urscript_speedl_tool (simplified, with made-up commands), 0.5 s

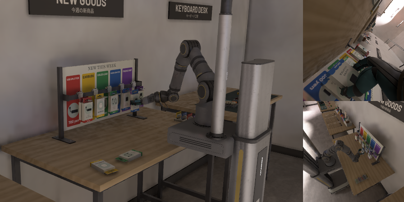R -76 466 1990, -79 20 57, -58 0 -81, 53, tips 13 6 105, 18 71 105, 4 72 105. Base. Camera 622, 1 22 97, 100 -3 0

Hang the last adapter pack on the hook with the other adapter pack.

speedl(in_tool([-0.003, 0.000, 0.010, 0.00, -0.01, 0.00]), a=5)
rq_move(135)
set_thumb([0.000, 0.000, 0.000])
set_index([0.000, 0.000, 0.000])
set_middle([0.000, 0.000, 0.000])
set_base([0.000, 0.000, 0.000])
